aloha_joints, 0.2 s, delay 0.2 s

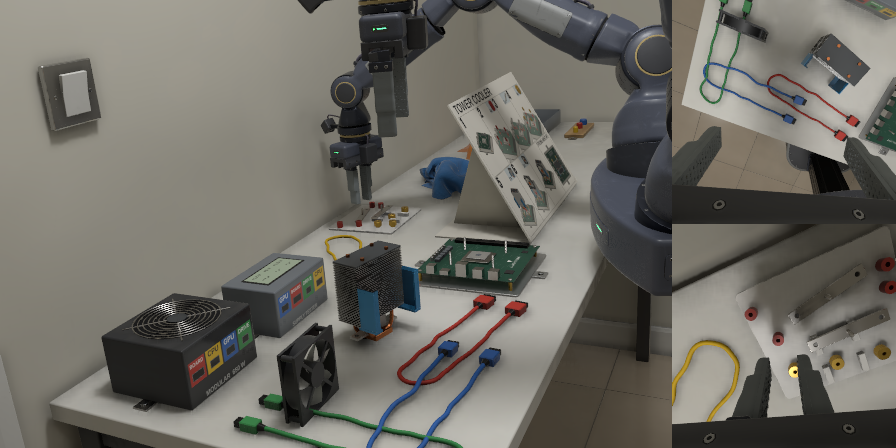R joints 2 60 -15 62 -8 56 30, 611 -294 71, -1 0 -100, -57 -82 0, 23. L joints -11 13 -15 88 -17 78 0, 445 303 342, 0 0 -100, 0 -100 0, 110. Torso joints 565. Base. Camera 320 1186 500, 22 -93 -31, -98 -20 -10
[-0.183, 0.230, -0.255, 1.537, -0.297, 1.366, -0.006, 1.00, 0.040, 1.045, -0.260, 1.080, -0.146, 0.982, 0.516, 0.21, 0.565, 0.000, 0.000, 0.000]

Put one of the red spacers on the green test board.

[-0.185, 0.231, -0.255, 1.537, -0.299, 1.367, -0.004, 1.00, 0.047, 1.082, -0.261, 1.035, -0.140, 0.981, 0.530, 0.21, 0.565, 0.000, 0.000, 0.000]
